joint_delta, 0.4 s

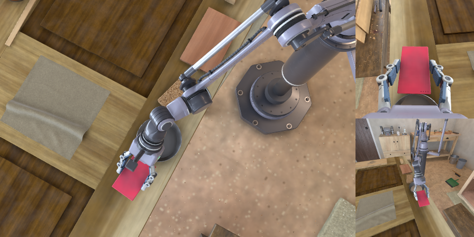R joints -20 62 131 22 53 148, 667 318 72, 46 49 -74, 71 -70 -2, 72. Camera 552 401 1226, -3 -19 -98, -98 18 0

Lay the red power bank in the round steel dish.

R526362487441621516485
